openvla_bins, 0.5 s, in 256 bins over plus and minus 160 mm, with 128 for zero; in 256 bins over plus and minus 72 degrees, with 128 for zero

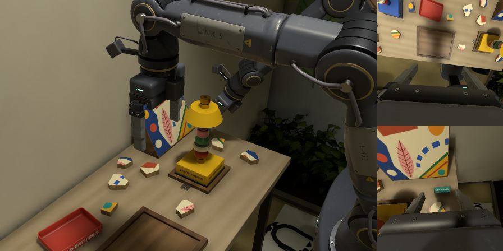R 75 -30 1310, -47 56 68, 53 -44 73, 76. L -58 5 762, -4 84 54, 49 -45 74, 110. Base. Camera 1566, 4 -84 -54

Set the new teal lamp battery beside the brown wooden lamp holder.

118 137 145 131 126 132 169 128 128 128 128 128 128 255 128 128 128
